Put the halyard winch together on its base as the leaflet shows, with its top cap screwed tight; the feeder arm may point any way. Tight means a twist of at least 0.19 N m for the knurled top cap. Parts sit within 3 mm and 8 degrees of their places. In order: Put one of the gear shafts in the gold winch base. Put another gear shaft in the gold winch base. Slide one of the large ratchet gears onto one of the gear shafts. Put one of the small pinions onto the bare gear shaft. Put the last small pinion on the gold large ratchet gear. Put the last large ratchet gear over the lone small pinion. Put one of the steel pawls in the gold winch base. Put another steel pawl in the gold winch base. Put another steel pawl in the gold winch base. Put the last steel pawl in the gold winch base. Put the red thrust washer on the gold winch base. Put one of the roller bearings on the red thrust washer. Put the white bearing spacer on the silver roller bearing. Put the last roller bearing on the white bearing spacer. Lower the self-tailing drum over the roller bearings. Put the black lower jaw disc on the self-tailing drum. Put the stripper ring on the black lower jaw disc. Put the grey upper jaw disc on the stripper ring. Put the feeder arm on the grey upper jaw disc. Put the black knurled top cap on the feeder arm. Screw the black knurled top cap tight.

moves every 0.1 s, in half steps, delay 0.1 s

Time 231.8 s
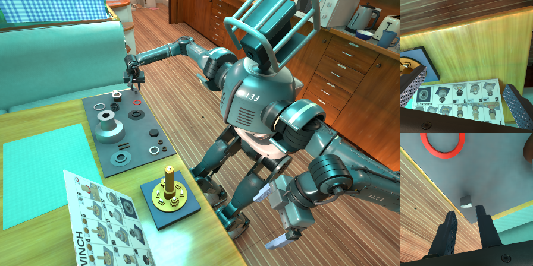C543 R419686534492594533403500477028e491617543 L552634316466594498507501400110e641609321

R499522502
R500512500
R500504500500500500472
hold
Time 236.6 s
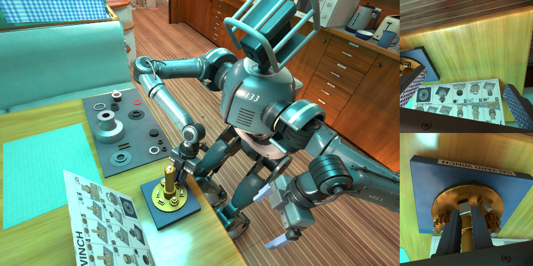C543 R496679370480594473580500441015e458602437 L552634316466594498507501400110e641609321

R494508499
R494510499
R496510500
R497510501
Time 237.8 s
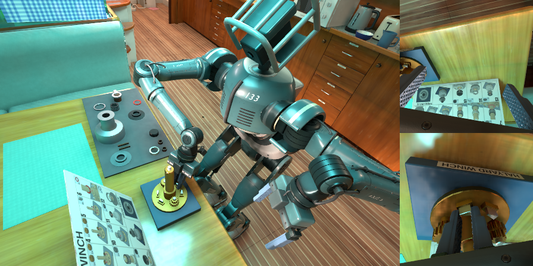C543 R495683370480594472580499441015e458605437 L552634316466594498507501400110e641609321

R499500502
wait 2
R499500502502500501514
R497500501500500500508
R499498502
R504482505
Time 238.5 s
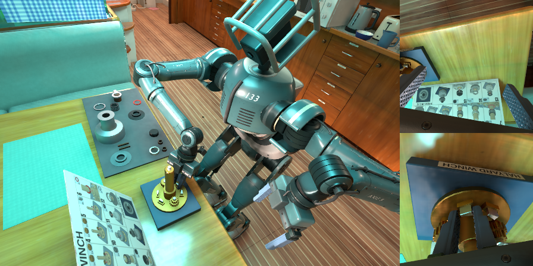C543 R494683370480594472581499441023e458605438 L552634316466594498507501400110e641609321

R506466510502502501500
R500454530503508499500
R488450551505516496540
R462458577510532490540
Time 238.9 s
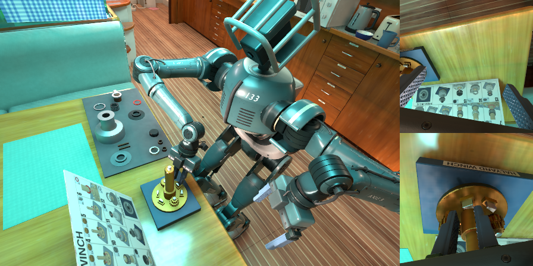C543 R495677373480594473579500439023e457601440 L552634316466594498507501400110e641609321

R438472601515548485540
R421484607515554481540
R411490604513554480540
R407496600511554479540e487504628
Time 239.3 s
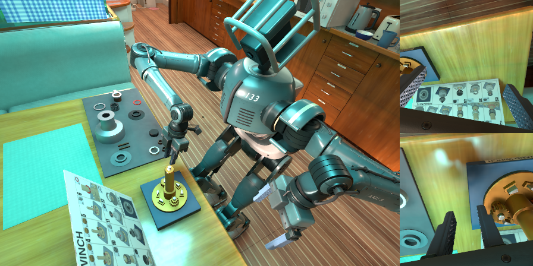C543 R483670393483598487557499418036e451597460 L552634316466594498507501400110e641609321

R403498598510554478500e499510623
R404500596507554479500e508516623
R408502598505552478500e517518614
R415504602503552477500e526520607
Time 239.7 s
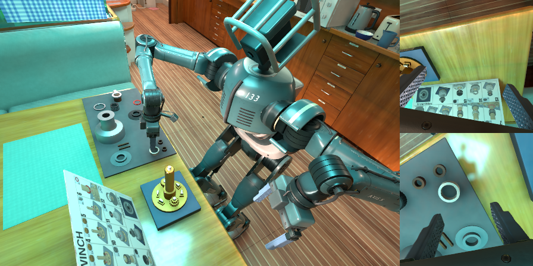C543 R463669414497600498520499402072e450599487 L552634316466594498507501400110e641609321

R424504607501554478500e534522605
R435506610498554478500e543520601
R444508615495554479500
R454508618494554478500
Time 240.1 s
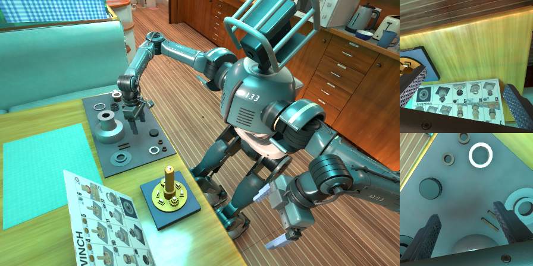C543 R446670437513599497479499402076e457604511 L552634316466594498507501400110e641609321

R463510623491552479500
R472512623490550481500
R479512623489550483500
R480514621486550483500
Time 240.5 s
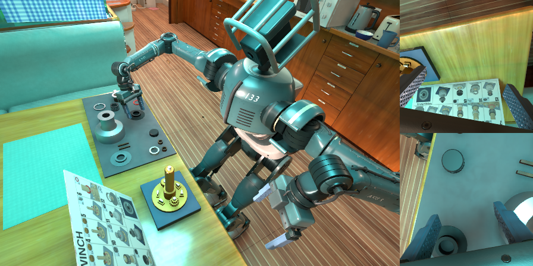C543 R437672463525595482443499418076e472610530 L552634316466594498507501400110e641609321

R479518618485548485500
R474520618484548487500
R471524616483550489500
R467530607484548491500
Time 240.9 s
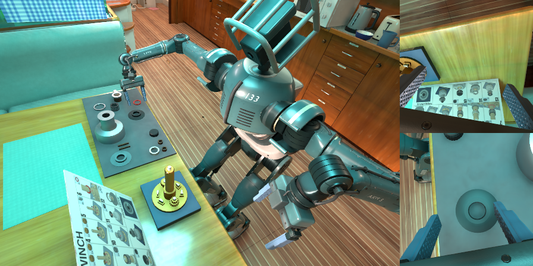C543 R432675489525589462417500444076e486614541 L552634316466594498507501400110e641609321

R464534595485542494500
R473534567489530496500
R482532538494518499500
R492520514
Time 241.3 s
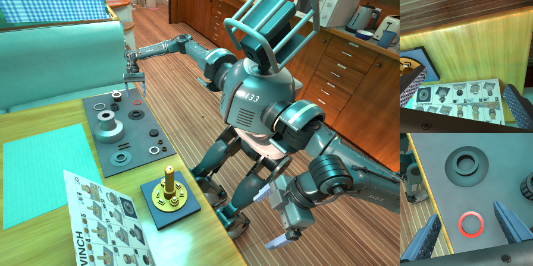C543 R426682509516582445404500473076e489614543 L552634316466594498507501400110e641609321

hold
hold
hold
R500510496500500500482
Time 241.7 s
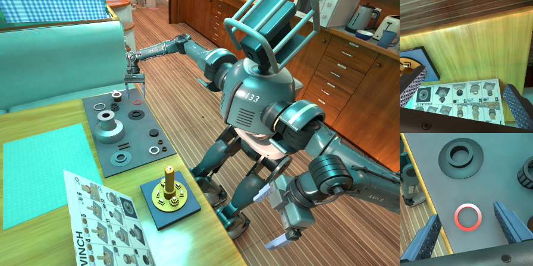C543 R425685510514582444403500475076e488614542 L552634316466594498507501400110e641609321

R504522493
R504528493
R505526496
R501516498
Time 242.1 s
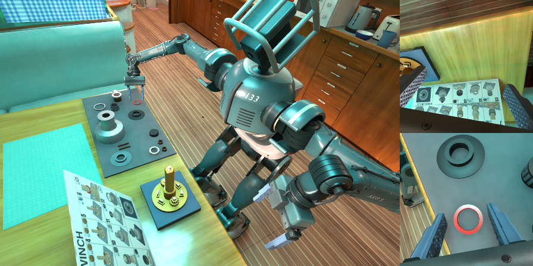C543 R425689509514582444403500475058e487614542 L552634316466594498507501400110e641609321

hold
hold
hold
R500502500
R500506500
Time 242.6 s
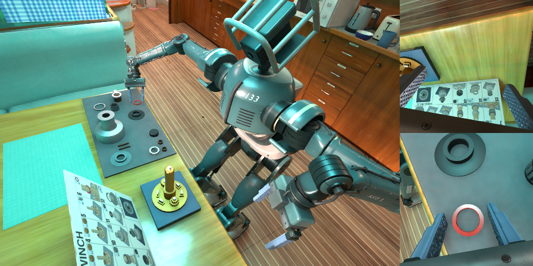C543 R425691509514582444403500475058e486614541 L552634316466594498507501400110e641609321

R500508500
R500510500
R501510498
R500500500
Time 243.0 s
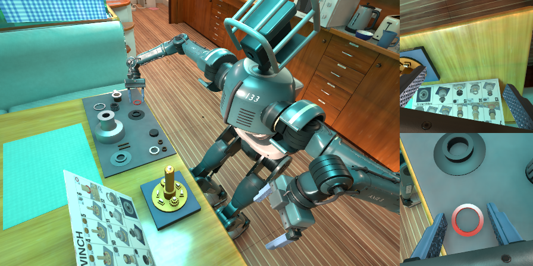C543 R425691509514582444403500475058e485614541 L552634316466594498507501400110e641609321

hold
hold
hold
hold
hold
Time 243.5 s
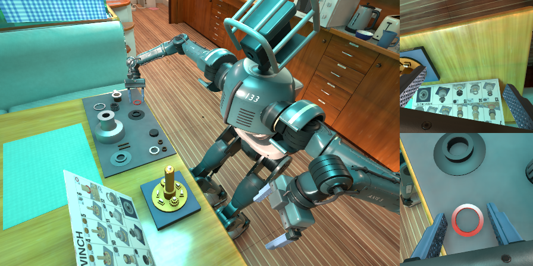C543 R425691509514582444403500475057e486614541 L552634316466594498507501400110e641609321

R500500500500500500460
R500500500500500500460
R500500500500500500460
R500500500500500500460
R500500500500500500490
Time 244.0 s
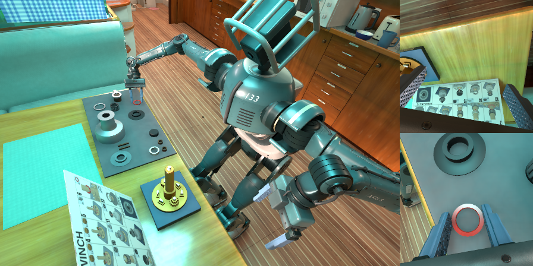C543 R425691509514582444403500475043e486614541 L552634316466594498507501400110e641609321

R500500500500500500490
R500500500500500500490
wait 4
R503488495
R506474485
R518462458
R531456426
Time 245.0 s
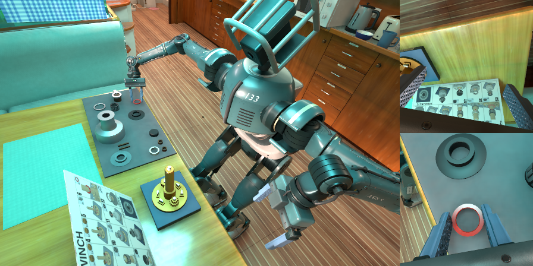C543 R426689508514582444403500475042e487614542 L552634316466594498507501400110e641609321

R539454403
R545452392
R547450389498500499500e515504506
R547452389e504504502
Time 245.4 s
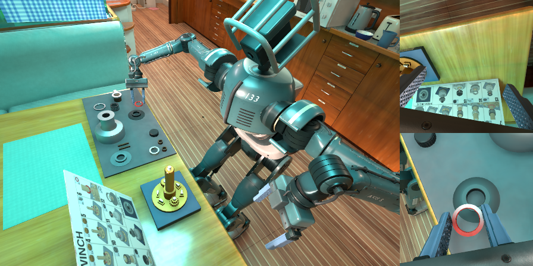C543 R434679488514582445403500475042e494613545 L552634316466594498507501400110e641609321

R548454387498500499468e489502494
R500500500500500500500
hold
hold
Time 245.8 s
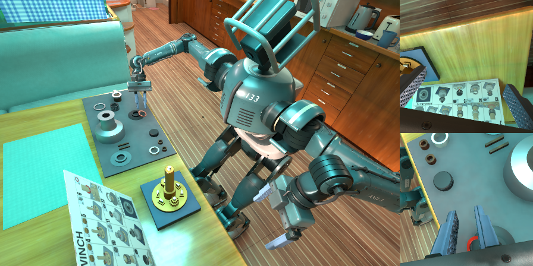C543 R441672472513583445403499475020e494614545 L552634316466594498507501400110e641609321

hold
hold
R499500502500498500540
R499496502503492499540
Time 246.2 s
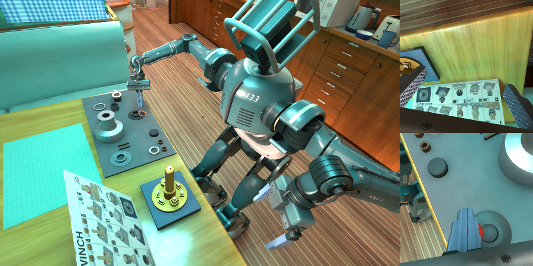C543 R439674476514582445403500476000e495614545 L552634316466594498507501400110e641609321

R501492503506480501540
R502494508511464504540
R503502511515448506540
R501508510518438510540
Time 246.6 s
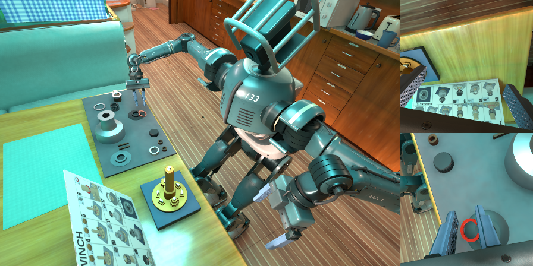C543 R440672477521585451408500461030e491613544 L552634316466594498507501400110e641609321

R500512512516436513536
R502514513515434515500
R502516513514434517500
R500520512513434518500
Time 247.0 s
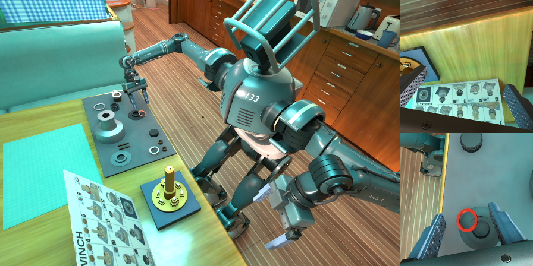C543 R440675480531592474436499423066e482612539 L552634316466594498507501400110e641609321

R500522512510434519500
R500524512506438519500
R499526511504444518500
R500524509502458513500
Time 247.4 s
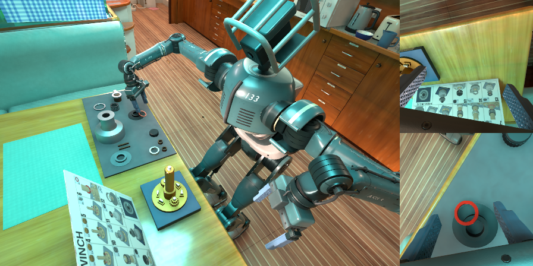C543 R440679482525597495480499402075e480612537 L552634316466594498507501400110e641609321

R500522504502472508500
R501514503500486504500
R500504500
hold
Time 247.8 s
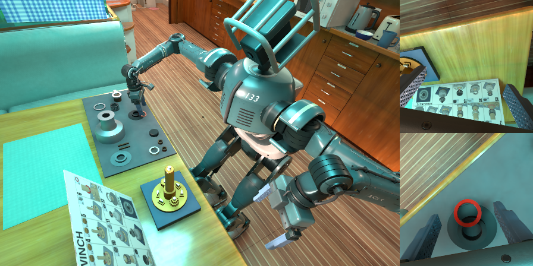C543 R440684484519598501504500400075e480612537 L552634316466594498507501400110e641609321

hold
R500508500500500500482
R499516502
R499522502
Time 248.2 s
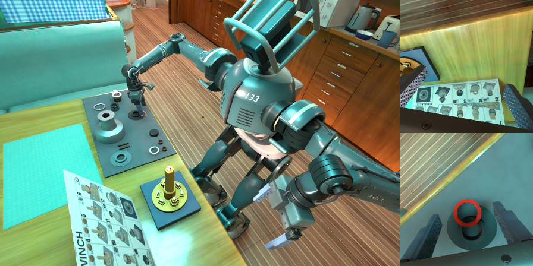C543 R440684484518598500504500400069e480612537 L552634316466594498507501400110e641609321

R499526502
R500524500
R500518500
hold
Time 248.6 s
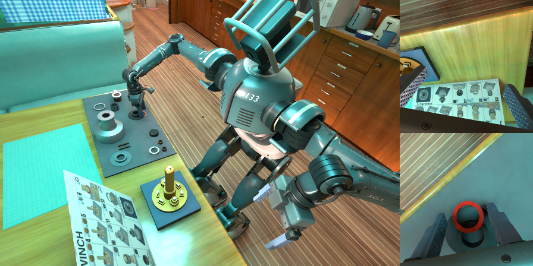C543 R440689484519598500504500400057e479613536 L552634316466594498507501400110e641609321

R500502500502500501460
R500500500500500500460
R500500500500500500460
R500500500500500500460
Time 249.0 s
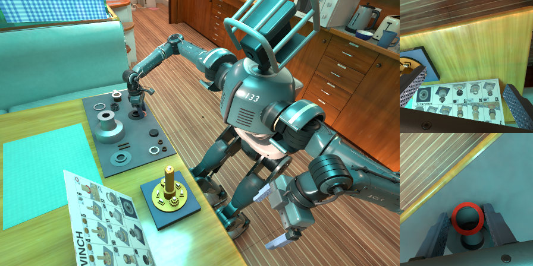C543 R440691484518598501504500400045e478613536 L552634316466594498507501400110e641609321

R500500500500500500490
R500500500500500500490
R500500500500500500490
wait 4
R500486500
R502468496500502500500
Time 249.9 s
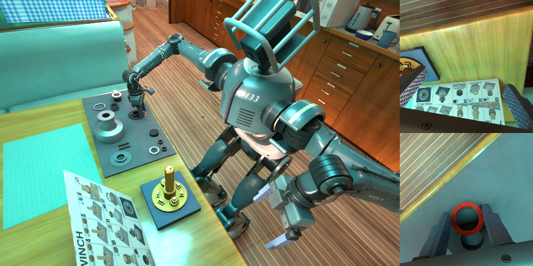C543 R440690484519598501504500400044e478613536 L552634316466594498507501400110e641609321

R508452481501506498500
R516442458500514496500
R529438427499524493500
R540440401499530490500
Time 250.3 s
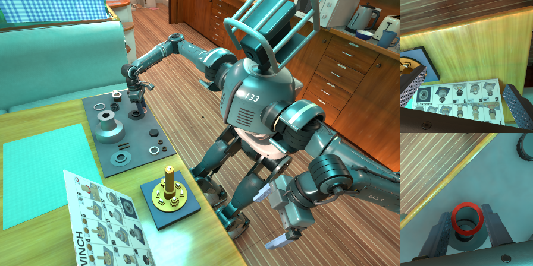C543 R442679477520598499496500400044e478612536 L552634316466594498507501400110e641609321

R545444388498534487500
R547448384496536486500e452486454 Le499500502
R545452383495538488500e453482449 Le499500502
R546456382495538488500e456480447
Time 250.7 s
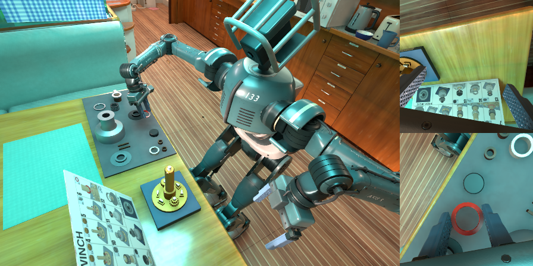C543 R452667453527596492471500404044e469611528 L552634316466594498507501400110e641609321

R549458381493538487500
R547458380492538489500
R547460380492538489500
R546462377491538491500
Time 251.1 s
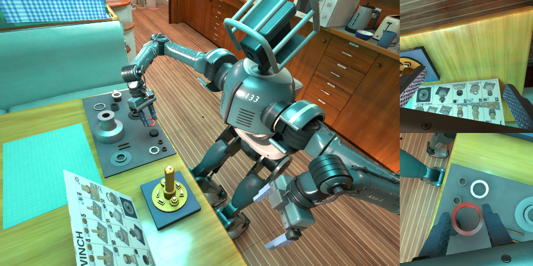C543 R462658428531593480445500416044e460607515 L552634316466594498507501400110e641610321

R546462377490540490500
R546464377489540492500e473472419
R546464377489540492500
R547466375489540492500
